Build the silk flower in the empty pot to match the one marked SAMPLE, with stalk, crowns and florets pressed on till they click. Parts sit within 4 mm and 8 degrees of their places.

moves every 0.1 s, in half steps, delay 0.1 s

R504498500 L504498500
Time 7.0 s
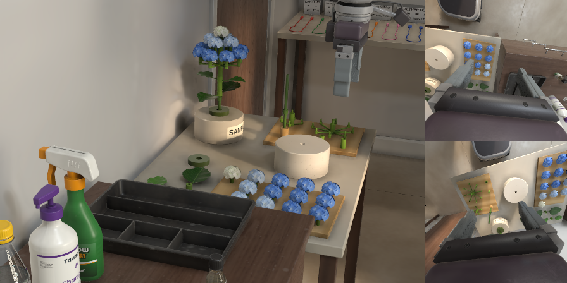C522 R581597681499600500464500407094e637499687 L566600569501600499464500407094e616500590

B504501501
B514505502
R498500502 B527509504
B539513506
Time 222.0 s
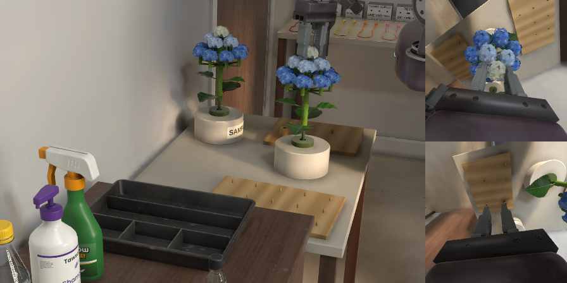C522 R575622712500600500470500405025e605503700 L559608661493600496417491445039e592499627

L502518498
L502520498
L502516496
L502508496
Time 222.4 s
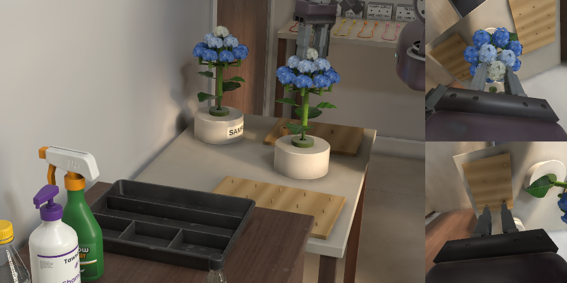C522 R575622712500600500470500405025e605503700 L559609661492600496417491445039e591500627

L502498496
hold
L502496498
hold
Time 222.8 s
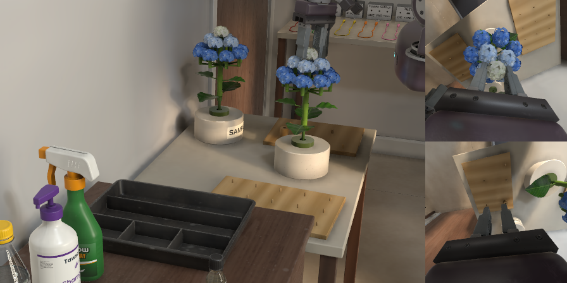C522 R575622712500600500470500405025e605503700 L559609661492600496417491445039e592500627

hold
R502498498500500500540 L502496498500500500532
R502500498500500500540
R500500498500500500540
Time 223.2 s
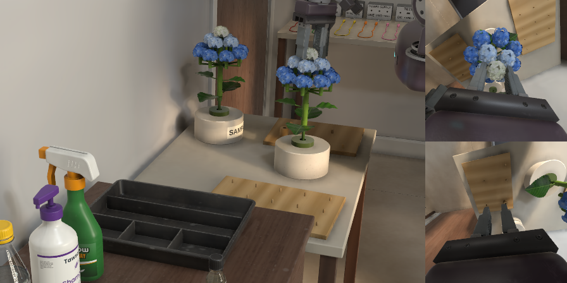C522 R575622712500600500470500405026e605503700 L559608661492600496417491445056e592500627

R500498498500500500513
hold
hold
hold
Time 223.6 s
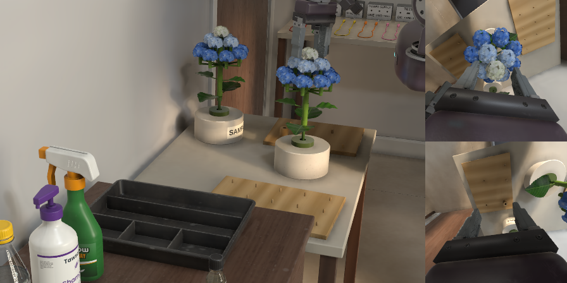C522 R575622712500600500470500405070e605503700 L559608661493600496417491445071e592499627

hold
L502490498
L502472498
L502458498
L502454496
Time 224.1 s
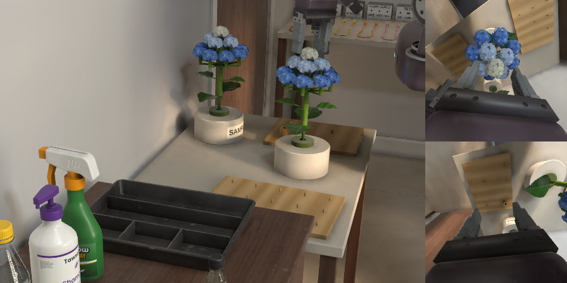C522 R575622712500600500470500405070e605503700 L559604661492600496417491445071e593498626

L509460493502500496500
L518466484505500490500
L529470471505500490500
L542474458505500492500
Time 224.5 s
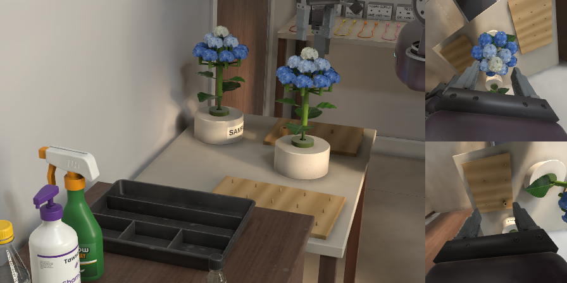C522 R575622712500600500470500405070e605503700 L562596659496600498417496445071e596494620

L547476454503500494500
L540482460
L527488475
L511494489
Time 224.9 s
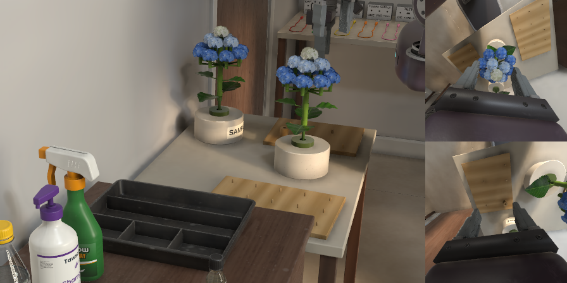C522 R575622712500600500470500405070e605503700 L571592650499600500417500445071e603489610

hold
hold
L502500498
hold
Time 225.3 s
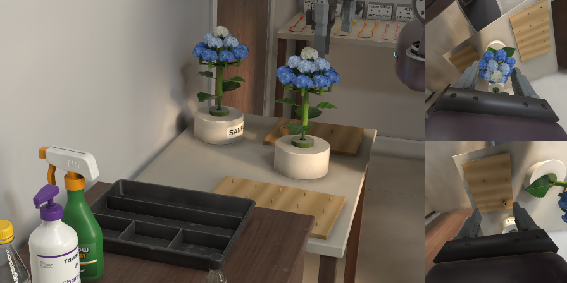C522 R575622712500600500470500405070e605503700 L571591650500600500417500445071e604489609

hold
hold
hold
hold
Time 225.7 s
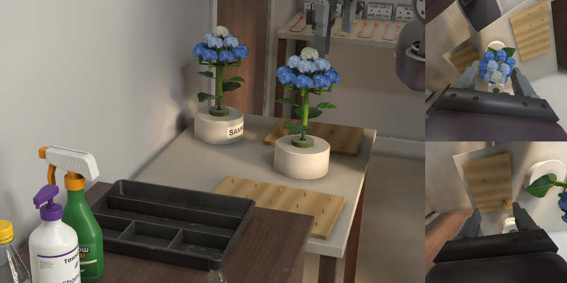C522 R575622712500600500470500405070e605503700 L571592650500600500417500445071e604489609

hold
hold
hold
hold
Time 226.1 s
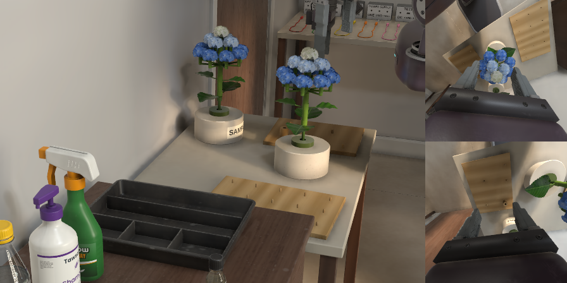C522 R575622712500600500470500405070e605503700 L571592650500600500417500445071e604489609

done
